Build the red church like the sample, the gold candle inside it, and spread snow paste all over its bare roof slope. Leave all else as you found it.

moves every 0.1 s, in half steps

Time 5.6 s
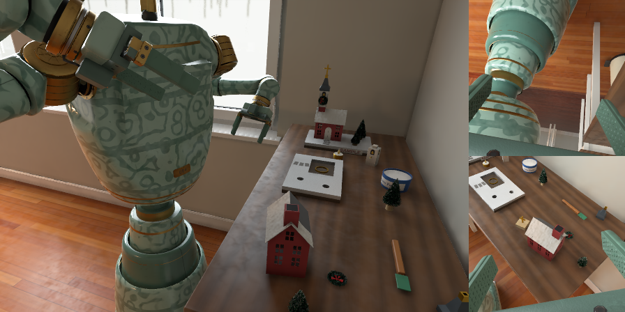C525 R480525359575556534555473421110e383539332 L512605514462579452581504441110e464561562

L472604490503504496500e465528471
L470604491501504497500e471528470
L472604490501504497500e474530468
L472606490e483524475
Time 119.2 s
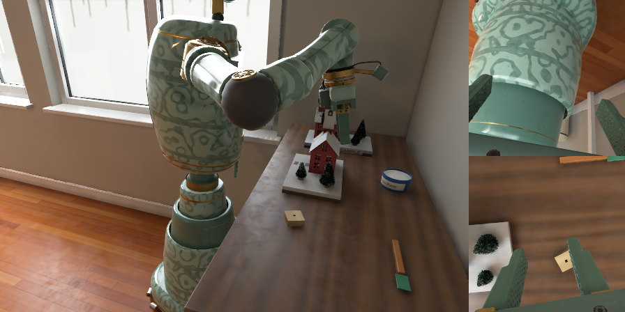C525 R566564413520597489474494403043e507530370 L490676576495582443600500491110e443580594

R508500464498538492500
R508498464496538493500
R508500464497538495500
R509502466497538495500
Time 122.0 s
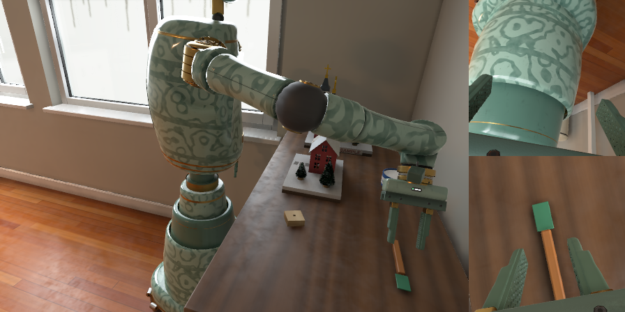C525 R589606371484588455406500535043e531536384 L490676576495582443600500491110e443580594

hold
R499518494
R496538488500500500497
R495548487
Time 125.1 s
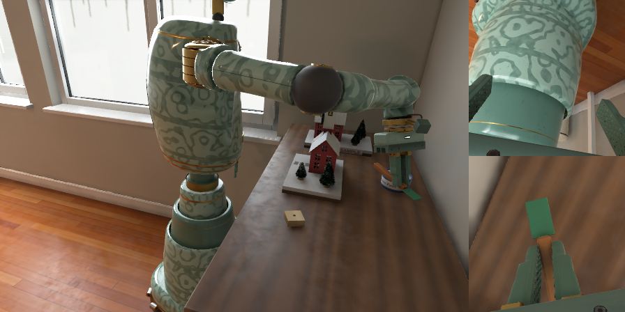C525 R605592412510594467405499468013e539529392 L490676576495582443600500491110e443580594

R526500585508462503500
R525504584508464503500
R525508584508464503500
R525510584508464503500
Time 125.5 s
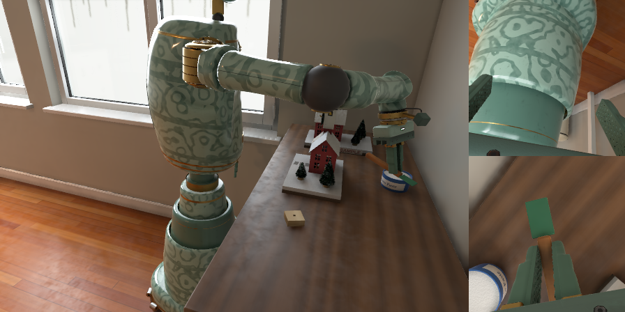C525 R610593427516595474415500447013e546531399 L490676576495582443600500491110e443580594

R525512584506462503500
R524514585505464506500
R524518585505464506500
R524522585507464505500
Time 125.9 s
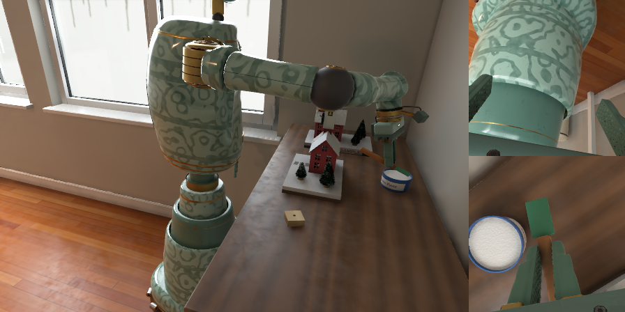C525 R616596447517597484435499424013e552533411 L490676576495582443600500491110e443580594

R521522575506466503500
R519518567505470504500
R514514549504478503500
R508508532503486501500
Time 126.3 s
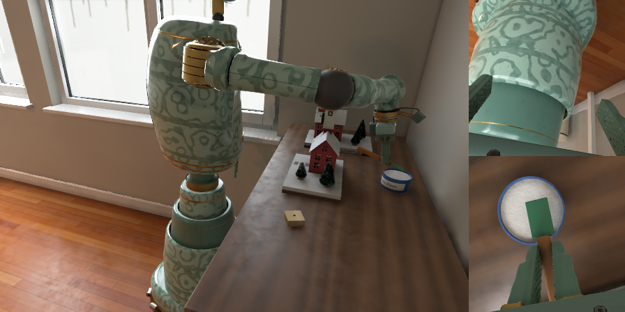C525 R621600461517598491452500412013e556536421 L490676576495582443600500491110e443580594

R503504514
R500500504500498500500
hold
hold
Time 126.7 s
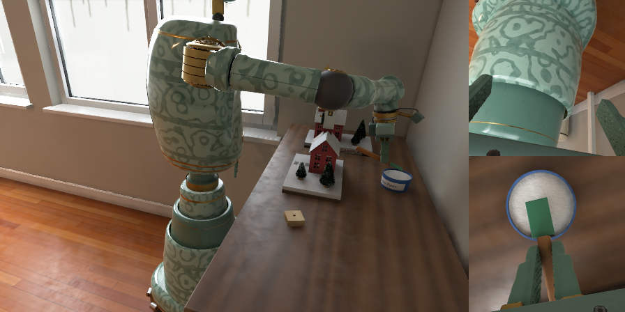C525 R621601463517598492455500411013e556536423 L490676576495582443600500491110e443580594

R503514496
R503526494
R503526496
R500516500498502501500
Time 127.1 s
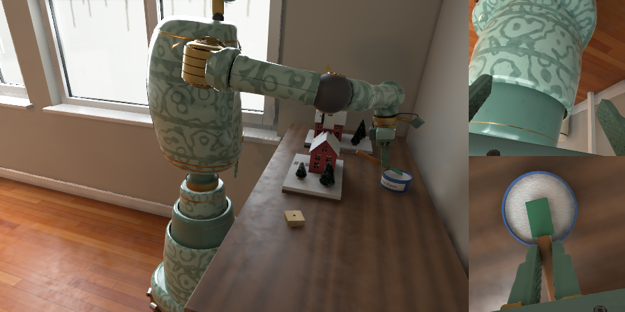C525 R622604462517598492455500411013e556538424 L490676576495582443600500491110e443580594

R498510501
R496506500500500500500
R497504499
R497500499
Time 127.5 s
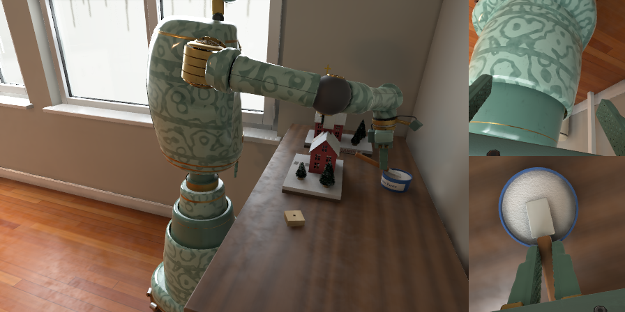C525 R621607462517598491455500411013e556539424 L490676576495582443600500491110e443580594

hold
R496500502
hold
hold
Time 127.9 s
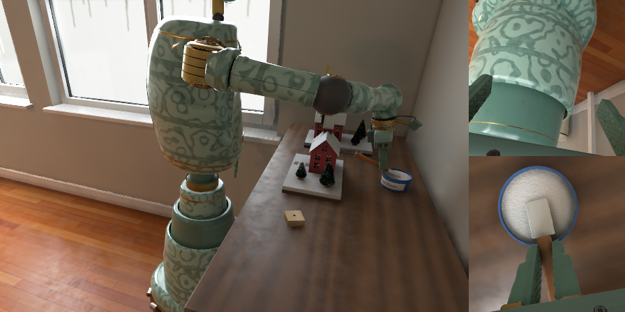C525 R621607462517598491455500411013e556539424 L490676576495582443600500491110e443580594

hold
R497474499
R493444495
R481420481
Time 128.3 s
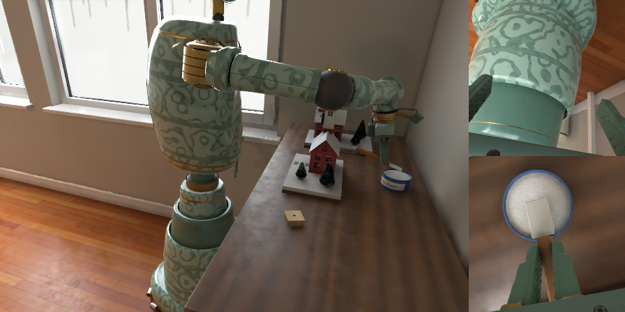C525 R620601462517598491455500411013e556536422 L490676576495582443600500491110e443580594

R466412468499500498500
R453406461
R447410462498498501500
R434416469
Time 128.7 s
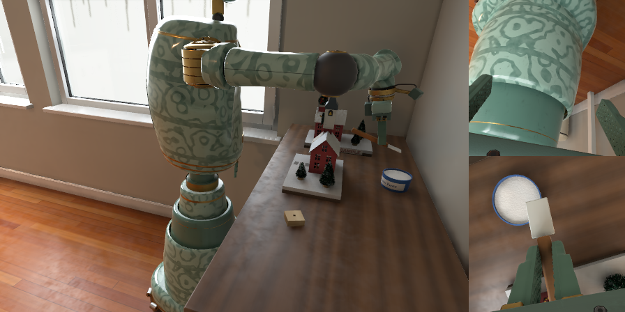C525 R610581455518598491455500410013e552525409 L490676576495582443600500491110e443580594

R422426480498496501500
R407444494499496498500
R397464511499494498500
R392482522499494498500
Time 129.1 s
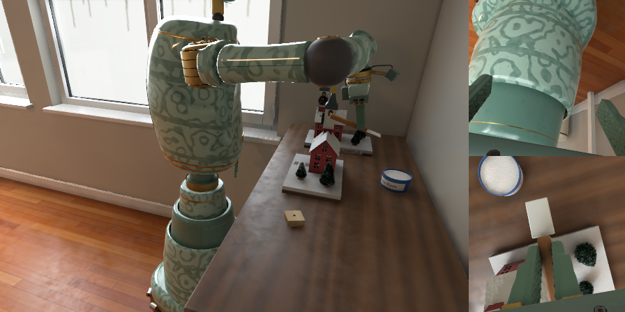C525 R593571454520598492458501409013e545518398 L490676576495582443600500491110e443580594

R395494532497494499500
R394502539497494499500
R398506546498494496500
R408514561
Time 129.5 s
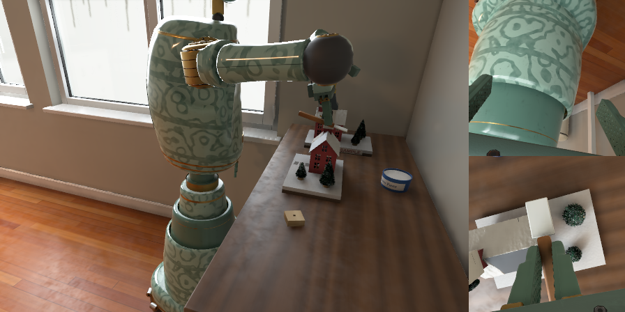C525 R570571464524597491462501407013e544517398 L490676576495582443600500491110e443580594

R422524576499496498500
R445532585500496500500
R462534583500496500500
R478528566
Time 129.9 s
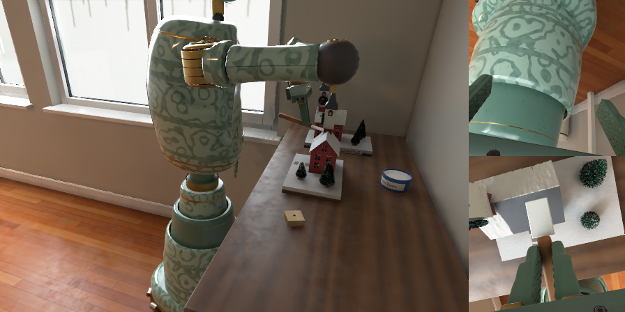C525 R559577481524597491465500407013e553520413 L490676576495582443600500491110e443580594

R487518545502498499500
R495508521
hold
hold
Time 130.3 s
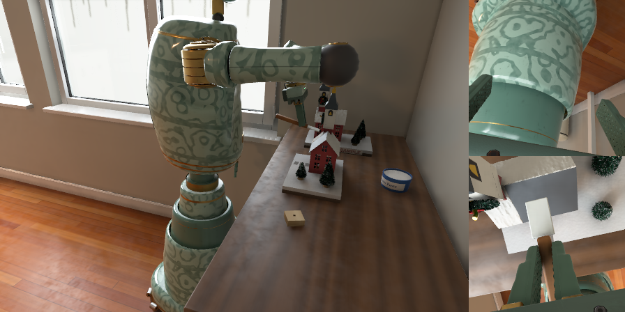C525 R559579485525597491465501406013e556522419 L490676576495582443600500491110e443580594

R511508499
R522518500499498498500
R524518499
R517512498499500498500
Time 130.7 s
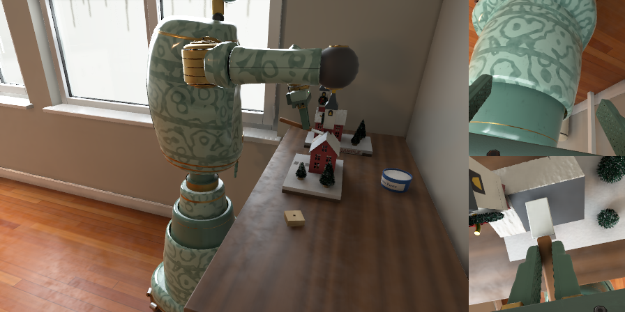C525 R563582485525596491466500406013e556523419 L490676576495582443600500491110e443580594

R510510497
R506508499
hold
R502500499
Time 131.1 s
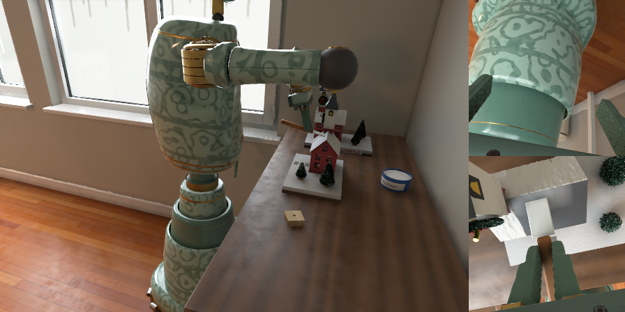C525 R564583484526596491465500406013e556524419 L490676576495582443600500491110e443580594

hold
hold
hold
hold
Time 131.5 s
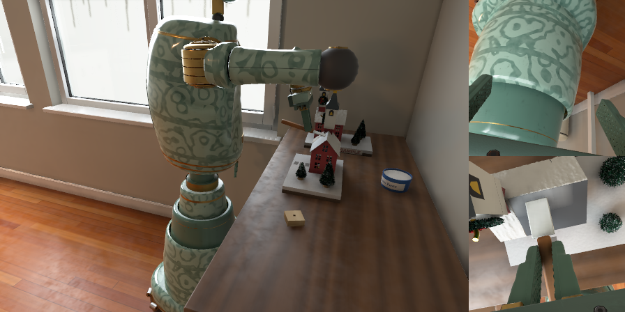C525 R564583484526596491466500406013e556524418 L490676576495582443600500491110e443580594

R501502502
R500502504
R503502510
R505502513
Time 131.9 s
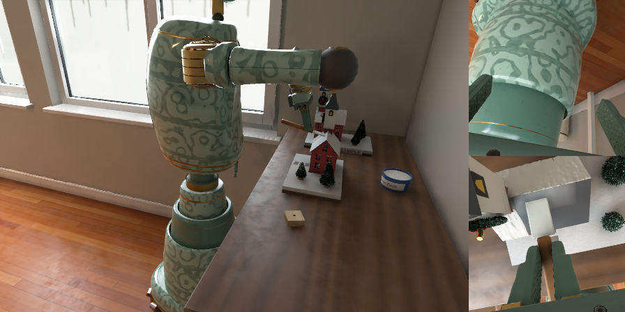C525 R564583486526596491465500406013e556524420 L490676576495582443600500491110e443580594

R506502515
R505502513501500502500
R500502504
R497502495
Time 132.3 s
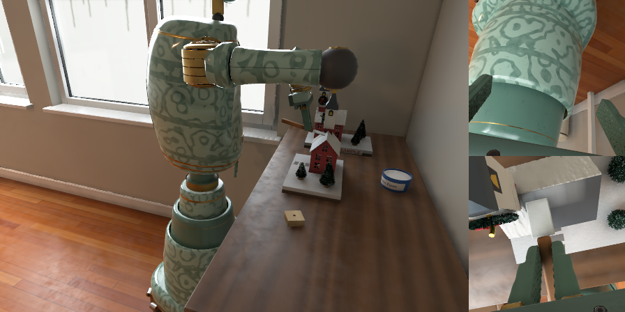C525 R564583488525596491466500406013e557524422 L490676576495582443600500491110e443580594

R495502487
R495502482
R493502483
R494502485501500502500
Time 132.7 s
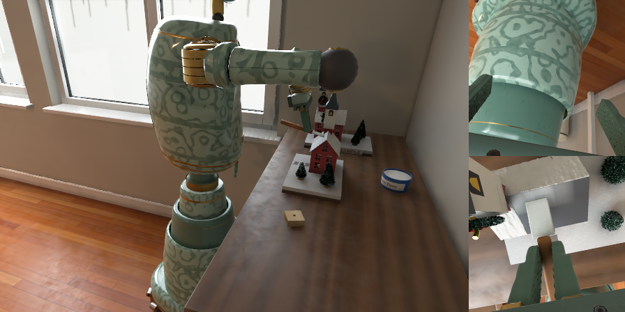C525 R563584485525596491466500406013e556524419 L490676576495582443600500491110e443580594

R497502495
R503502505
R505502513
R507502517
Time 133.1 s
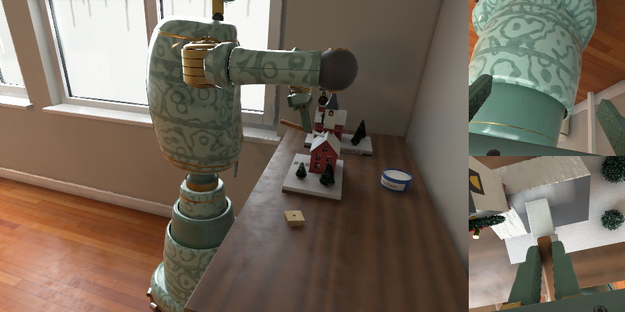C525 R563584486525597491465500406013e556525419 L490676576495582443600500491110e443580594

R507502517
R506502515
R501502506
R497502495501500502500
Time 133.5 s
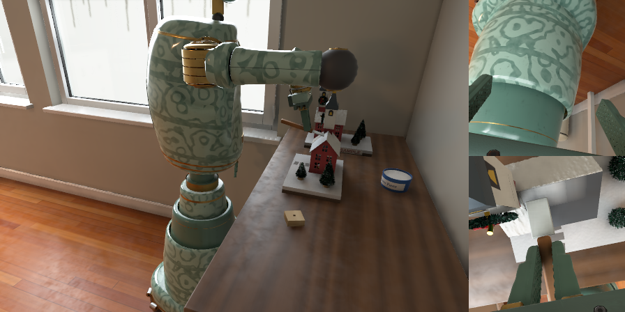C525 R564584488525597491466500406013e557525422 L490676576495582443600500491110e443580594

R494502485
R493502483
R493502483
R494502485
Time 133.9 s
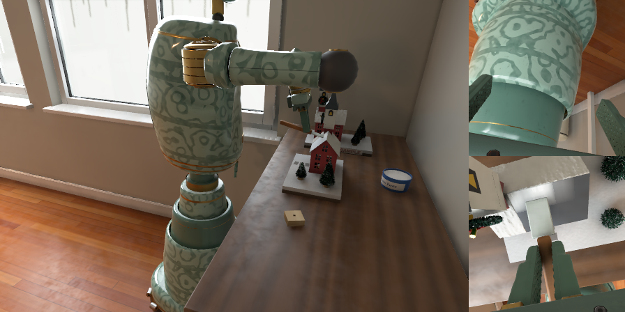C525 R563584485524597492466501406013e556525419 L490676576495582443600500491110e443580594

R497502495
R502502508
R506502515
R507502517
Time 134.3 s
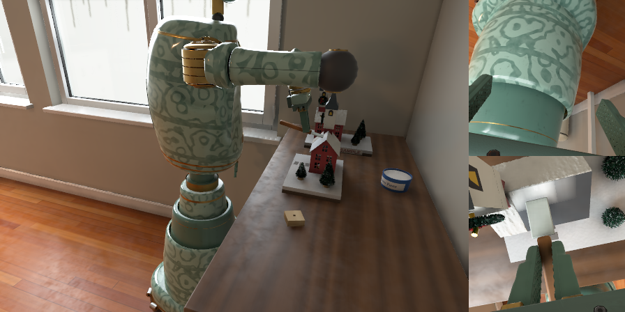C525 R563584486524597491465500406013e556525420 L490676576495582443600500491110e443580594

R506500515501500502500
R505502513
R500502504
R496502493
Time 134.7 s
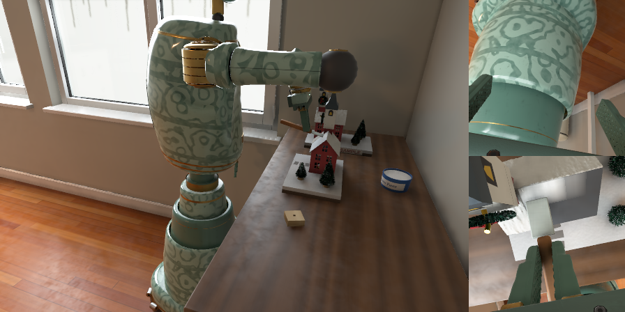C525 R563585488523597492465500406013e557525422 L490676576495582443600500491110e443580594

R495502487
R494502485
R493502483
R494502485501500502500
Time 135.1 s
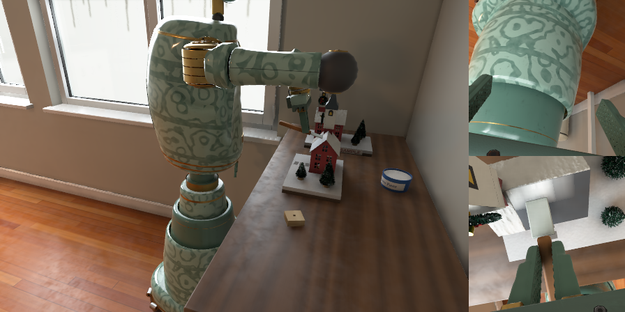C525 R562585485524597492466500406013e556526419 L490676576495582443600500491110e443580594

R497502495
R501502506
R505502513
R507502517
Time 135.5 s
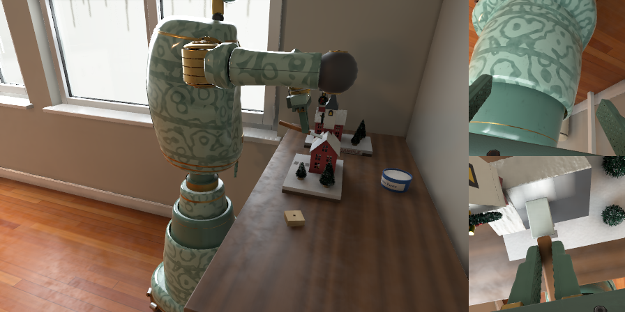C525 R562585486523597492465500406013e556526419 L490676576495582443600500491110e443580594

R507502517
R504502516501500502500
R500504504
R496502493
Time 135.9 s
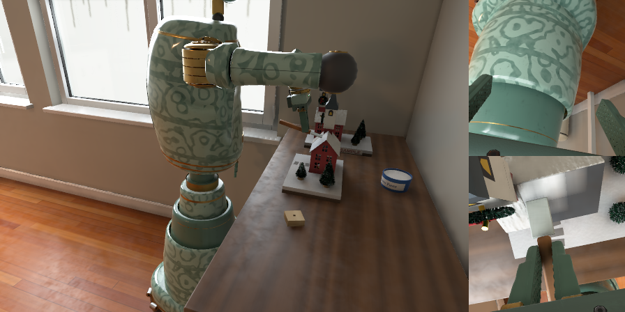C525 R563585488522597492466500406013e557526422 L490676576495582443600500491110e443580594

R493502486501500502500
R492504484
R492504484
R494502485
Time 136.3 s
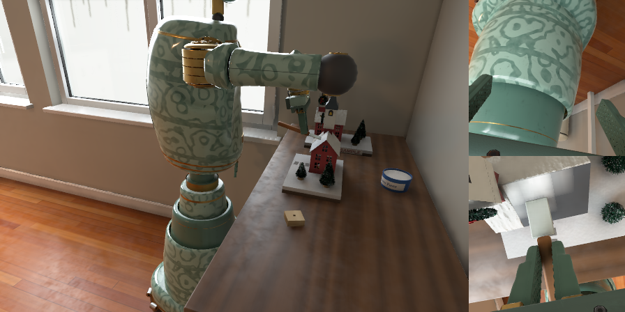C525 R561586485522597493466501406013e556527419 L490676576495582443600500491110e443580594

R497502495
R501502506501500502500
R504502516
R505502518501500502500
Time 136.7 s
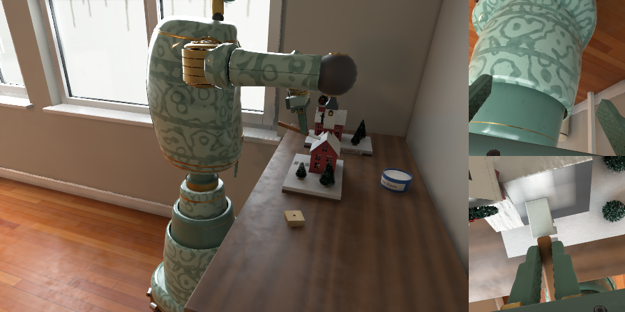C525 R561586487521598493465500406013e556527419 L490676576495582443600500491110e443580594

R504504516501500502500
R503504514
R500504504
R496502493501500502500
